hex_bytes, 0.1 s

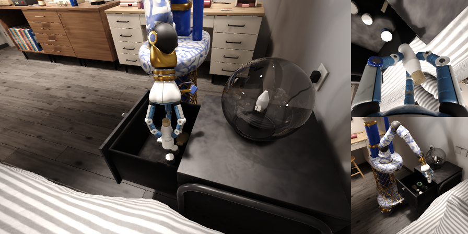R -44 371 356, -2 91 -42, -7 -42 -90, 32, tips 0 -24 146, 22 12 146, -20 12 146. Camera 668, -3 66 75, 100 5 0

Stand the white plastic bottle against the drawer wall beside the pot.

73478B84B8057AA8AFE03800800800800800800800800800
